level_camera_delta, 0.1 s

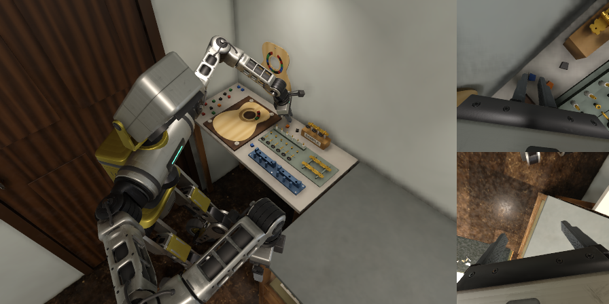R 38 728 265, 0 100 0, 31 0 95, 110. L 223 922 989, 35 93 11, -24 21 -95, 22. Base. Camera 950, -6 76 65, 100 8 0

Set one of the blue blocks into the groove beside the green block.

L501502500 B500500500
